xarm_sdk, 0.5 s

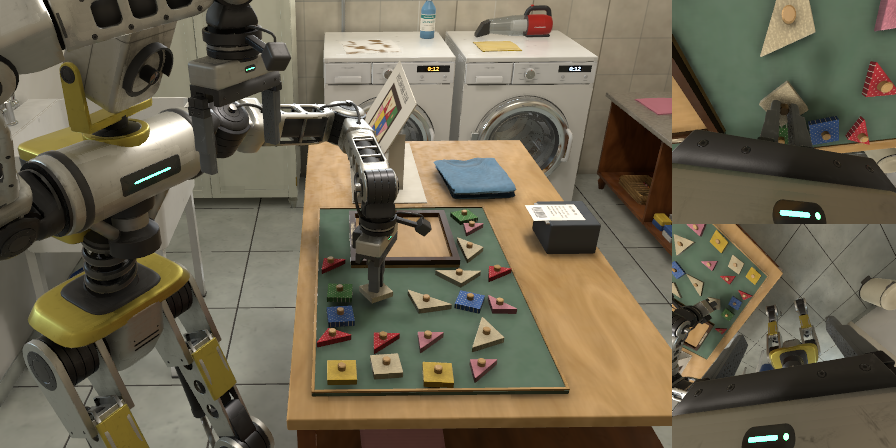R 340 -33 438, 0 0 -100, 0 -100 0, 110. L 349 303 48, 0 0 -100, 21 -98 0, 12. Base. Camera 876 -600 743, -50 72 -48, 83 56 -1
right.set_servo_cartesian([340.2, -33.0, 438.1, -179.9, 0.0, -0.1])
right.set_gripper_position(850)
left.set_servo_cartesian([348.9, 303.2, 47.8, -179.8, 0.1, 12.2])
left.set_gripper_position(96)
base.move(0.0, 0.0, 0.0)

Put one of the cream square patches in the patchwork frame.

right.set_servo_cartesian([340.0, -33.0, 438.2, -179.9, 0.0, -0.1])
left.set_servo_cartesian([321.0, 340.3, 83.4, -179.9, -0.1, 30.3])
left.set_gripper_position(0)
base.move(-0.2, 0.0, 0.0)
